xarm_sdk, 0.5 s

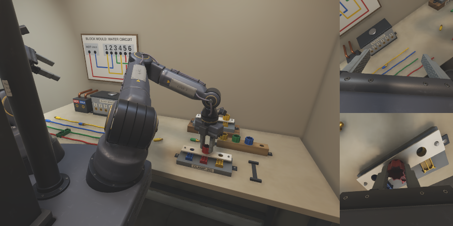R 345 -410 63, 0 -1 -100, -58 -82 1, 33. L 312 239 368, 74 -37 -56, -63 -69 -37, 110. Base. Camera -327 -375 491, 91 17 -38, 19 -98 2
right.set_servo_cartesian([345.3, -410.0, 63.3, 179.5, -0.1, -35.2])
right.set_gripper_position(254)
left.set_servo_cartesian([312.3, 239.2, 367.8, -147.0, -47.6, -68.1])
left.set_gripper_position(850)
base.move(0.0, 0.0, 0.0)

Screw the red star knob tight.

right.set_servo_cartesian([345.2, -410.5, 62.5, 179.5, 0.0, -24.2])
right.set_gripper_position(339)
left.set_servo_cartesian([312.5, 239.2, 367.9, -146.9, -47.6, -68.2])
base.move(0.0, -0.1, 0.0)
